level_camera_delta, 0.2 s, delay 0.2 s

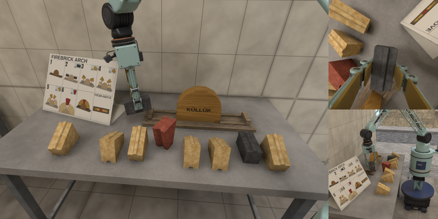R -121 387 685, 13 99 -10, -30 13 95, 54. Camera 514, 0 53 85, 100 0 0

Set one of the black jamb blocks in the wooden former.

R589499537501535487486
